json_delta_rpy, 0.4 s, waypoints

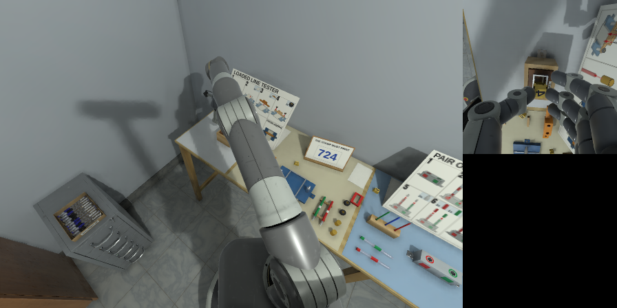R 777 173 136, -6 -7 -100, 79 -61 -1, 14, tips 0 -19 175, 30 26 179, 0 18 178, -30 25 179. Base. Camera 15 155 846, 61 -2 -79, -3 -100 0

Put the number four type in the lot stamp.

{"arm": {"position": {"x": -0.4, "y": 0.2, "z": -28.8}, "rotation": {"roll": -1.6, "pitch": 1.4, "yaw": -0.6}, "grip": 0.00, "thumb": {"thumb_x": 0.0, "thumb_y": 4.4, "thumb_z": -1.8}, "index": {"index_x": 0.0, "index_y": -0.5, "index_z": -0.1}, "middle": {"middle_x": 0.0, "middle_y": -6.3, "middle_z": -2.0}, "ring": {"ring_x": 0.0, "ring_y": -0.5, "ring_z": -0.1}}, "base": {"forward": 0.2, "left": 0.0, "turn_left": 0.0}}
